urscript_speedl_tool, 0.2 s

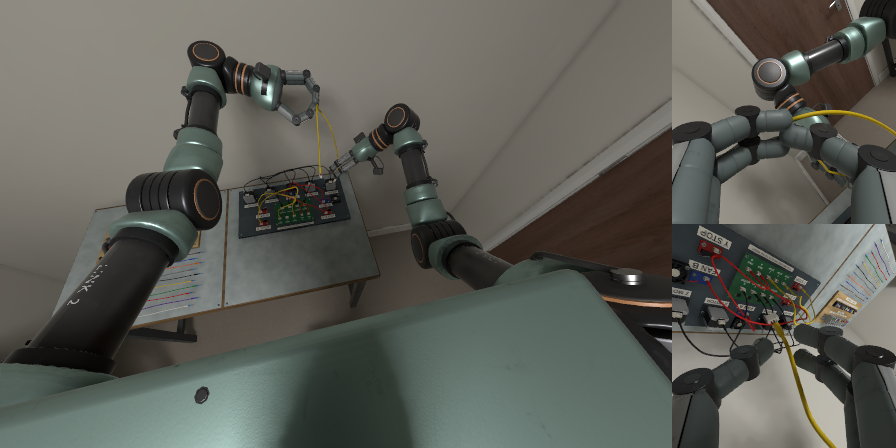R 6 528 505, -69 72 -2, -50 -50 -71, 15, tips 0 -17 145, 12 16 146, -12 15 147. L -40 305 499, 96 28 -10, -25 62 -75, 0, tips 0 6 130, 12 -3 130, -12 -3 131. Base. Camera 812, 0 86 51, 100 0 0

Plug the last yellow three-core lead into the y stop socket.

speedl(in_tool([-0.003, 0.002, 0.003, 0.00, 0.00, 0.00]), a=5) # right
rq_move(240) # right
set_thumb([0.000, 0.019, 0.000]) # right
set_index([0.000, -0.018, 0.001]) # right
set_middle([0.000, -0.026, 0.003]) # right
speedl(in_tool([0.000, 0.000, 0.000, 0.00, 0.00, 0.00]), a=5) # left
rq_move(255) # left
set_thumb([0.000, 0.000, 0.000]) # left
set_index([0.000, 0.000, 0.000]) # left
set_middle([0.000, 0.000, 0.000]) # left
set_base([0.000, 0.000, 0.00])
